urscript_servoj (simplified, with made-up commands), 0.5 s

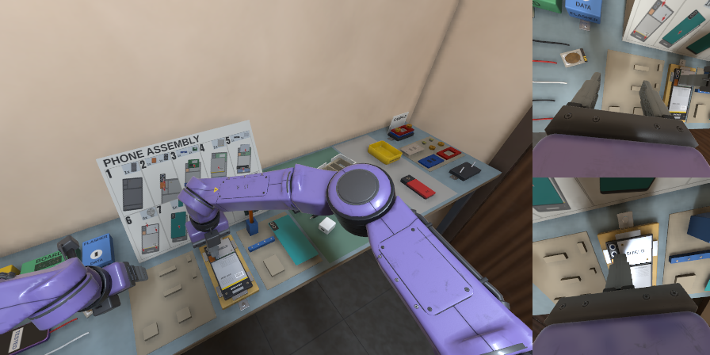R joints 98 0 61 66 87 80 21, 541 35 841, 0 0 -100, 26 -96 0, 0. L joints 141 55 26 136 47 57 85, 455 225 909, 49 -3 -87, 22 -96 15, 70. Torso joints 726. Base. Camera 132 -18 1450, 73 -17 -66, -22 -97 0
right: servoj([1.7040, 0.0024, 1.0703, 1.1448, 1.5247, 1.4017, 0.3723])
right: rq_move(255)
left: servoj([2.4630, 0.9534, 0.4527, 2.3823, 0.8252, 0.9940, 1.4789])
left: rq_move(66)
set_torso([0.726])
set_base([0.000, 0.000, 0.0000])

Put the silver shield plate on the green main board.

right: servoj([1.6729, -0.0029, 1.0597, 1.0241, 1.5354, 1.4198, 0.2583])
set_base([0.000, 0.000, -0.0001])
